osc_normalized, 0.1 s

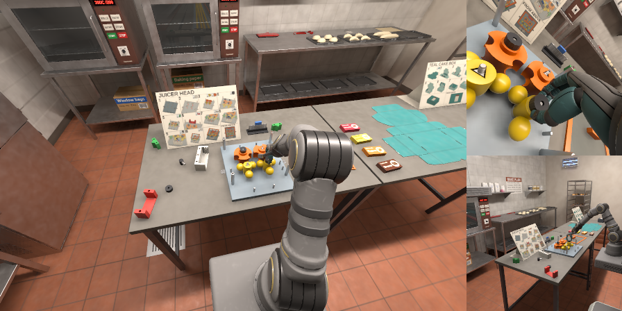R 527 -129 94, -1 1 -100, 98 -19 -1, 24, tips 13 22 104, 18 58 105, 4 57 105. Base. Head -12 47. Camera 18 143 714, 67 -14 -73, -20 -98 0

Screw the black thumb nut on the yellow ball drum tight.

[0.002, 0.000, -0.003, -0.001, 0.002, -0.188, 0.78, 0.000, 0.000, 0.000, 0.000, 0.000, 0.000, 0.000, 0.000, 0.000, 0.000, 0.000, 0.000, 0.000, 0.000]
